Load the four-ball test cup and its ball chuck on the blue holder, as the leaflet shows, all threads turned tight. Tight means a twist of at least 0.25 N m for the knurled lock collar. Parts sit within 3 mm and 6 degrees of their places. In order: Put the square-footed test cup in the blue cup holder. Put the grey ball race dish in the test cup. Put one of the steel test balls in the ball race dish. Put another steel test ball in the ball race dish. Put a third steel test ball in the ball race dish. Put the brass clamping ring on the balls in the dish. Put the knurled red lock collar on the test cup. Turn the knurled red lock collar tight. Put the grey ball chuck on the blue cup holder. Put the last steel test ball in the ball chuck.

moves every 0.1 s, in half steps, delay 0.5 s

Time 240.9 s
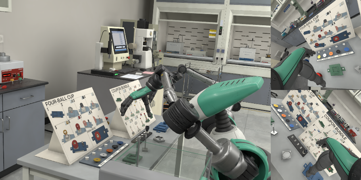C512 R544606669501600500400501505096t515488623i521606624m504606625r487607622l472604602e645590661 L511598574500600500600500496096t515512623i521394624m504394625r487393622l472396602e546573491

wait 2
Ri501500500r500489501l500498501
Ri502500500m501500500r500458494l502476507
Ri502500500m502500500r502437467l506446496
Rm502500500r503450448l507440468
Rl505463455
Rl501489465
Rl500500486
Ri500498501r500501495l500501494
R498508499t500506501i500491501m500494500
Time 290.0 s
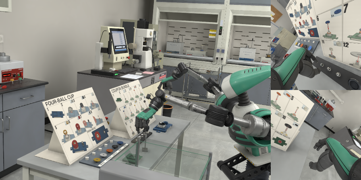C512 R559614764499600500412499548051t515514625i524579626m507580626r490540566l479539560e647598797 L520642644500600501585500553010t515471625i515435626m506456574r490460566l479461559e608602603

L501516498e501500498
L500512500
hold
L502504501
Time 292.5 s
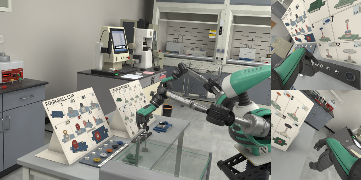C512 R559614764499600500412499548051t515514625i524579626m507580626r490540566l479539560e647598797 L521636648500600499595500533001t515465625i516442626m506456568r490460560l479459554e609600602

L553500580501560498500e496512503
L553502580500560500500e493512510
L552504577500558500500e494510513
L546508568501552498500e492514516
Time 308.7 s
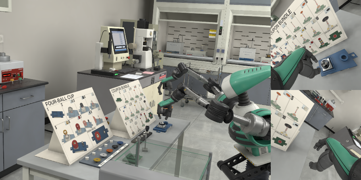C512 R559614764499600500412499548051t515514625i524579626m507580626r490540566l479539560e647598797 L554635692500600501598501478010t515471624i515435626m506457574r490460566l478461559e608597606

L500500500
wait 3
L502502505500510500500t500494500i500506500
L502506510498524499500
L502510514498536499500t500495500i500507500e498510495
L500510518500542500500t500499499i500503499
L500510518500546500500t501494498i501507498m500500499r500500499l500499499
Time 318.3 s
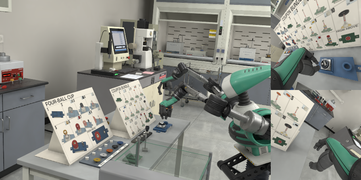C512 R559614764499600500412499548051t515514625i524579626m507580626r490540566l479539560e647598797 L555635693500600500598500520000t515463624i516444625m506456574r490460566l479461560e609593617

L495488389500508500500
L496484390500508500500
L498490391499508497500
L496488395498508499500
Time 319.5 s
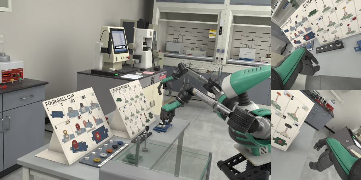C512 R559614764499600500412499548051t515514625i524579626m507580626r490540566l479539560e647598797 L553626637500600500600500506000t515463624i516444625m506456574r490460566l479461560e627597571

hold
B499497502
B496492506
B493486511
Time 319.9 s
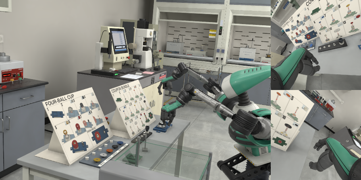C512 R559614764499600500412499548051t515514625i524579626m507580626r490540566l479539560e647598797 L553626633500600500600500506000t515463624i516444625m506456574r490460566l479461560e629597568

B490480515
B487475518
B485470522
B483465526
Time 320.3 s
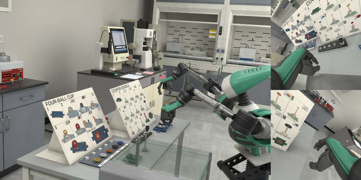C512 R559614764499600501412499548051t515514625i524579626m507580626r490540566l479539560e647598798 L553626633500600501600500507000t515463624i516444625m506456574r490460566l479461560e629597569

B481460530
B479456533
B478453535
B477450537
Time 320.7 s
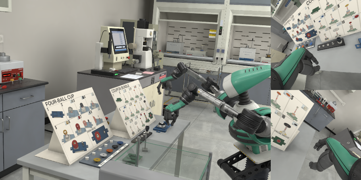C512 R558614767499600500410499544051t515514625i524579626m507580626r490540566l479539560e645598804 L559626636500600500599500511000t515463624i516444625m506456574r490460566l479461560e636597574

B476448539
B475446540
B474446540
B474446540
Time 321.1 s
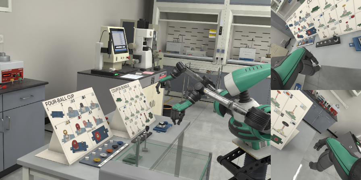C512 R557614773499600500407499536051t515514625i524579626m507580626r490540566l479539560e640598816 L568626642500600500598500520000t515463624i516444625m506456574r490460566l479461560e651598586

B475446540
L500500500 B476447540
B476449538
B477452536
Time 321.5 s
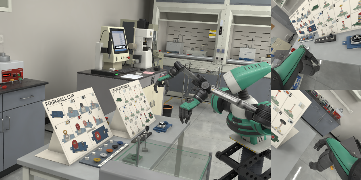C512 R554614779499600500403499525051t515514625i524579626m507580626r490540566l479539560e631598831 L580626651500600500595500531000t515463624i516444625m506456574r490460566l479461560e668598605

B478455533
B480458531
B482463528
B484467524
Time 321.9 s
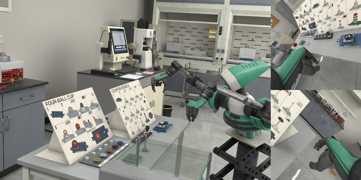C512 R550614786499600500401499514051t515514625i524579626m507580626r490540566l479539560e621598847 L591626661500600500591500542000t515463624i516444625m506456574r490460566l479461560e683597626

B487473520
B489478517
B492484513
B495489508
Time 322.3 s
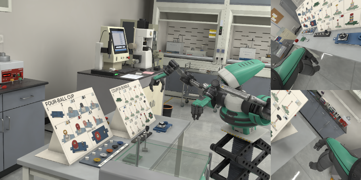C512 R546614791499600500400499504051t515514625i524579626m507580626r490540566l479539560e611598859 L599626671500600500587500550000t515463624i516444625m506456574r490460566l479461560e695597645

B498495503
B500495503
B502489508
B503478516
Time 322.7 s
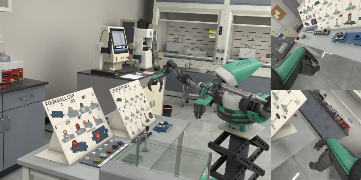C512 R544614794499600500400499499051t515514625i524579626m507580626r490540566l479539560e604598866 L603626677500600500584500555000t515463624i516444625m506456574r490460566l479461560e701597657

B505468523
B507458529
B509451535
B510444540
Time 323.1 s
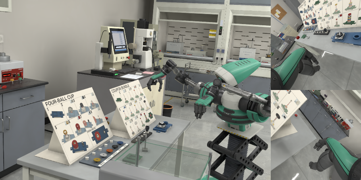C512 R543614794499600500400499497051t515514625i524579626m507580626r490540566l479539560e602598867 L604626678499600500583500556000t515463624i516444625m506456574r490460566l479461560e702597661

B511439544
B512435548
B513432550
B514430551
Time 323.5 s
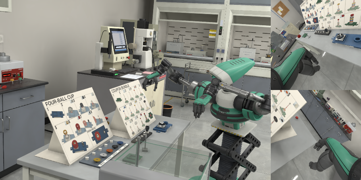C512 R532614793499600500400499490051t515514625i524579626m507580626r490540566l479539560e588598869 L601626681499600500579500562000t515463624i516444625m506456574r490460566l479461560e701597669

B514429551
B514430551
B513432549
B512436546
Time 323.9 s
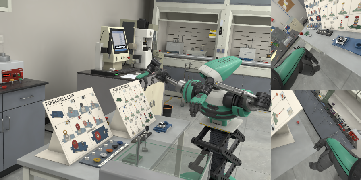C512 R513614787499600500403499477051t515514625i524579626m507580626r490540566l479539560e560598871 L596626686499600500570500571000t515463624i516444625m506456574r490460566l479461560e697597686

B511441542
B510447538
B508455533
B506463527
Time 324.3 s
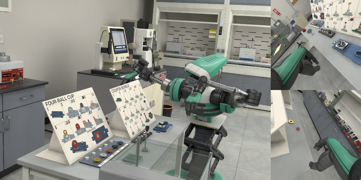C512 R492614778499600500407499463051t515514625i524579626m507580626r490540566l479539560e527598867 L590626690500600500559500581000t515463624i516444625m506456574r490460566l479461560e689598705

B504472521
B503481514
B501491506
hold
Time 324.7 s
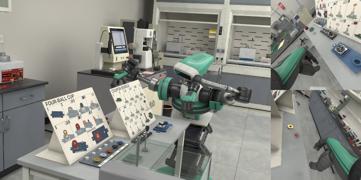C512 R477614769500600500412499452051t515514625i524579626m507580626r490540566l479539560e499598861 L583626693500600500549500587000t515463624i516444625m506456574r490460566l479461560e680597720

hold
hold
hold
hold
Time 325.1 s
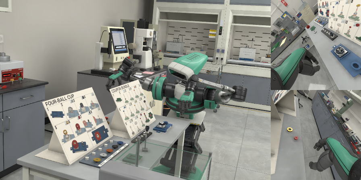C512 R470614764500600500415499448051t515514625i524579626m507580626r490540566l479539560e485598856 L581626694500600500544500590000t515463624i516444625m506456574r490460566l479461560e675597727

R493504486i500501500m500501500
R488510468500498500500
R482518449500490500500
R474524433500480500500
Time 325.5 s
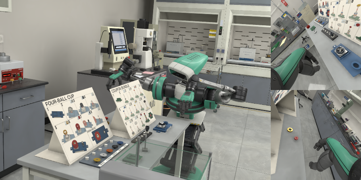C512 R471614764499600500415499448051t515514625i524579626m507580626r490540566l479539560e485598856 L581626694499600500544500590000t515463624i516444625m506456574r490460566l479461560e675597728

R467530416500470500500
R461534404497462501500
R460536397497460501500
R458536396497460501500
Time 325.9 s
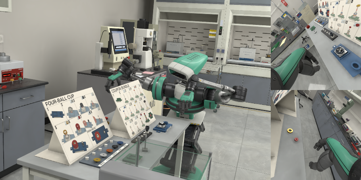C512 R469615760499600500415499447051t515514625i524580626m507580626r490540566l479539560e485596855 L581626694500600500544500590000t515463624i516444625m506456574r490460566l479461560e675597728

R459538395497458501500
R465540395497458501500
R481546398497460501500
R502552406497462501500
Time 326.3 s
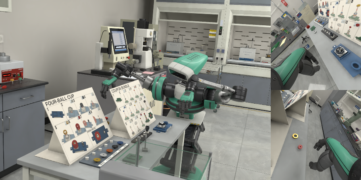C512 R462622742500600500429500429051t515514625i524580626m507580626r490540566l479539560e486589845 L581626694500600500544500590000t515463624i516444625m506456574r490460566l479461560e675597728

R526552430497466501500
R545546457497470501500
R543534478497478501500
R532526488498486499500
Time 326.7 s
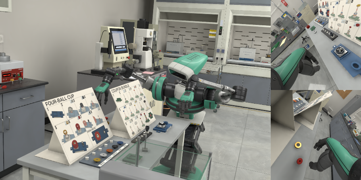C512 R454630720500600501453501412051t515514625i524580626m507580626r490540566l479539560e487587826 L581626694500600500544500590000t515463624i516444625m506456574r490460566l479461560e675597728

R519518493
R509514495
R503508499
hold
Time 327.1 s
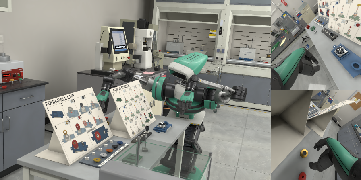C512 R461641707500600500474500403051t515514625i524580626m507580626r490540566l479539560e489592812 L581626694500600500544500590000t515463624i516444625m506456574r490460566l479461560e675597728

hold
hold
hold
hold
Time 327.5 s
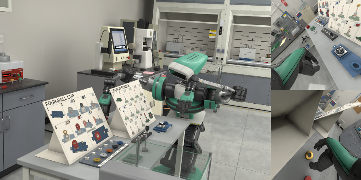C512 R464645706500600500478500402051t515514625i524580626m507580626r490540566l479539560e488594812 L581626694500600500544500590000t515463624i516444625m506456574r490460566l479461560e675597728

hold
R502506496
R505514494
R506518492501500503500
R506518492
R504520495
R503520499
R500520500
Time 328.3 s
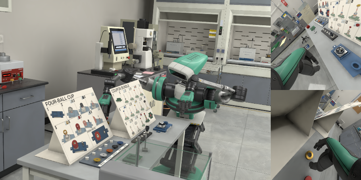C512 R464645706500600500478500402051t515514625i524580626m507580626r490540566l479539560e488594812 L581626694500600500544500590000t515463624i516444625m506456574r490460566l479461560e675597728

R500518500
R499514502
R499508502
hold
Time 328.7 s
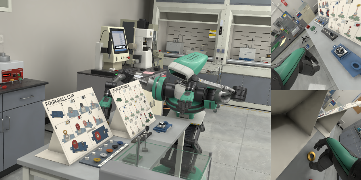C512 R465649704499600500478500402051t515514625i524580626m507580626r490540566l479539560e489595810 L581626694500600500544500590000t515463624i516444625m506456574r490460566l479461560e675597728

hold
hold
Rt500505500i500495500m500495500
hold
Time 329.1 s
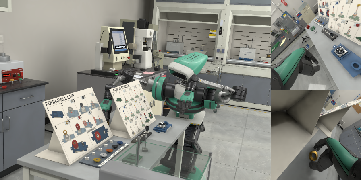C512 R465653704499600500478500402051t515514625i524580626m507580626r490540566l479539560e488596810 L581626694500600500544500590000t515463624i516444625m506456574r490460566l479461560e675597728

Rt500505500i500495500m500495500
Rt500504500i500494500m500495500
Rt500504500i500494500m500495500
Rt500504500i500494500m500495500
Rt499505500i500494500m500495500
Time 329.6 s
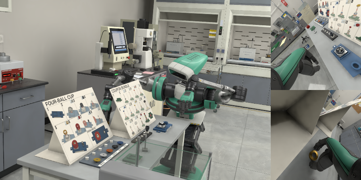C512 R465654704499600500478500402047t515516625i524577626m507578626r490540566l479539560e488596810 L581626694500600500544500590000t515463624i516444625m506456574r490460566l479461560e675597728

Rt499500500i500499500m500495500
Rm500494500
Rt501506499i500495499m500499499
Rt501512498i499493499m500498499r500501498l500500498
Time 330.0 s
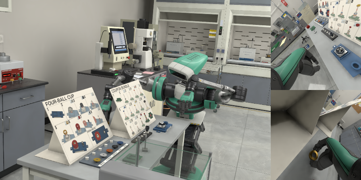C512 R465654704499600500478500402036t516520625i524571626m506571625r490540566l479539560e488596810 L581626694500600500544500590000t515463624i516444625m506456574r490460566l479461560e675597728

Rr500500497
R499486502m500497499l501500497
R497460505i499494498r500500497
R491434520500498500500r500500497l501501498
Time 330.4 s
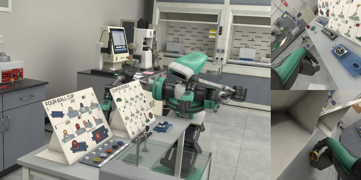C512 R465654704499600500478500402034t515519625i524569626m507567626r490540566l479539560e488596810 L581626694500600500544500590000t515463624i516444625m506456574r490460566l479461560e675597728

R483420545500496500500r500500497l500500498
R484428572500496500500t501512498i499493499m500496499r500500497l500500498
R498444590500496500500t502513497i499493498m499495498l500500498
R518464599500494500500t502514497i499492498r500501497l500501498
R534476602501494498500l500501498
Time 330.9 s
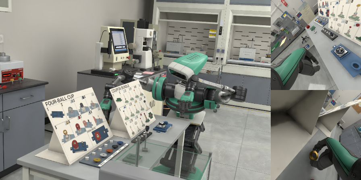C512 R465651705499600500478500402032t515521625i524568626m507568626r490540563l479539557e488595810 L581626694500600500544500590000t515463624i516444625m506456574r490460566l479461560e675598728

R543484602501494498500m500495498r499501498l500501498
R548490600501494498500t501513497r499501499
R554492596
R563492591503496499500
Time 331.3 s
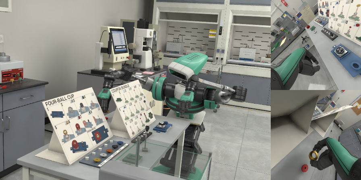C512 R462636717499600500481500402031t515522625i524568626m506568626r491540559l479540554e486592824 L581626694500600500544500590000t515463624i516444625m506456574r490460566l479461560e675597728

R575492581503494499500r500502499l500501499
R588494568503494499500
R589496551503494499500
R579498535
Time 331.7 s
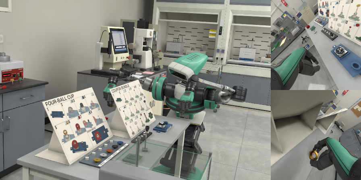C512 R470633738499600499485499401031t515522624i524568626m506568625r490541557l479541552e482599845 L581626694499600500544500590000t515463624i516444625m506456574r490460566l479461560e675598728

R560498522
R538498513
R521500508
hold
